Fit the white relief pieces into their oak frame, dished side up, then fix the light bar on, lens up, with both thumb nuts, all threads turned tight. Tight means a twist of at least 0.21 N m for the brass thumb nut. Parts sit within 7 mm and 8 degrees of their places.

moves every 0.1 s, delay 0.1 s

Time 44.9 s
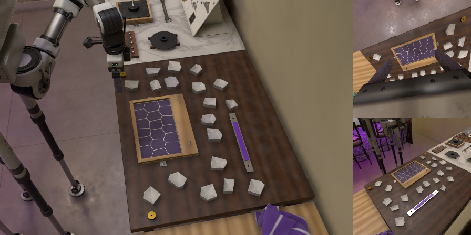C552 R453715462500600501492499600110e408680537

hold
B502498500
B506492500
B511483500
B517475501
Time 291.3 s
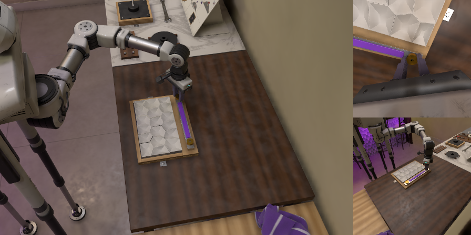C552 R502779498499600501453499588025e415716519

R500500499499558499500
R500500499499538499500
hold
hold
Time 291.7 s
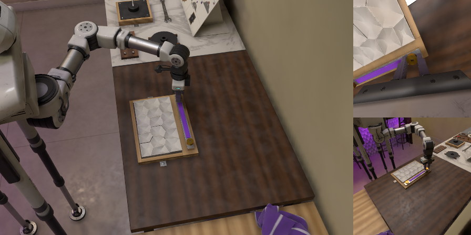C552 R502779498500600501507499600025e415716519

hold
R500501499500500500510
hold
hold
hold
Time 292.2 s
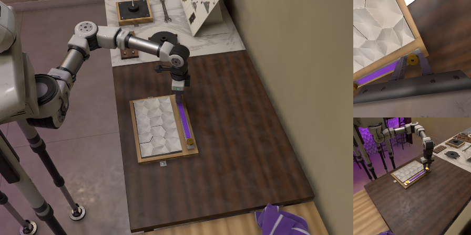C552 R502779498499600501507499600035e415717519

R500499501499487500500e500503500
R500499501500465500500
R500499500500448500500
R500499500500441500500
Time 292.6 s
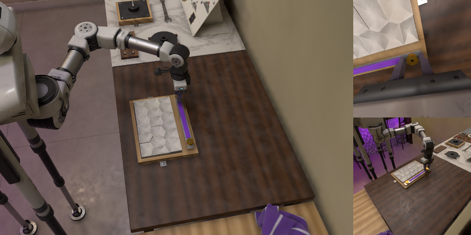C552 R502779498500600501466499594035e415716519

R500500500500440501500
R500500500500440501500e501499500
R500500500500441501500
R500500500500441500500
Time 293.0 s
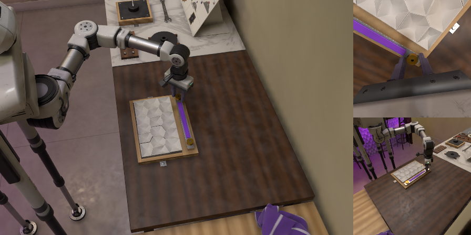C552 R502778498499600500407499537035e415715519

R500500500500441500500
R500499500500440500500
R500499500500440501500
R500499500500441501500
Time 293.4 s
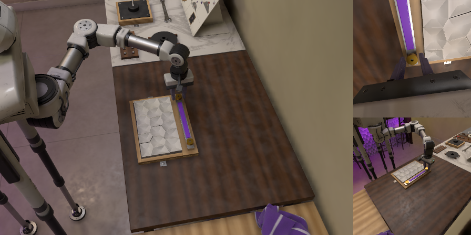C552 R502778498499600500411499455035e415713519

R500500500500441500500
R500500500500441500500
R500500500500440500500
R501499500500440500500
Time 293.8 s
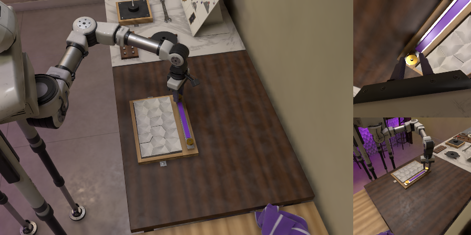C552 R502778498500600500475500403035e415710519

R500499500500441501500e501496499
R500499500499441501500
R500500500500441500500
R500500501500440500500
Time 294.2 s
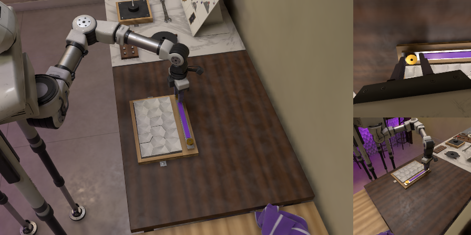C552 R502778498501600500555499417035e415708518

R500500500500440501500
R500499500500441501500
R500499500500441501500
R499500500500441501500
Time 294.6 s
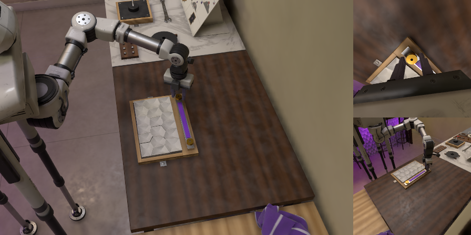C552 R502778498500600500599500486035e415703517

R500500500500440501500e501492498
R500499500500440501500
R500499501500453500500
R500499501500476500500
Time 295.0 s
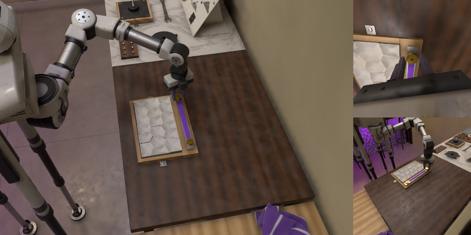C552 R502777498500600500579499561035e416700516

R500500500
hold
hold
R500500500500500500465
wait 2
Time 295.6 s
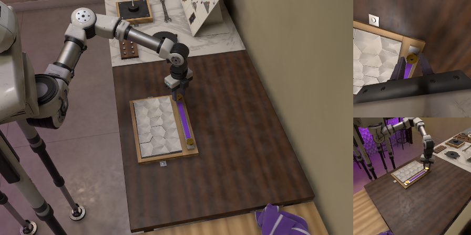C552 R502777498500600500576500566035e416699516

hold
hold
hold
R500500500500513500500
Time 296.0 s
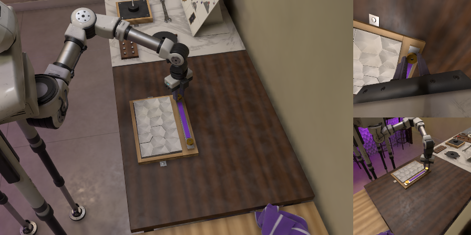C552 R502777498500600500576500566025e416699516

R500500500500535499500
R500500500500552499500
R500500500500559499500
R500500500500560499500
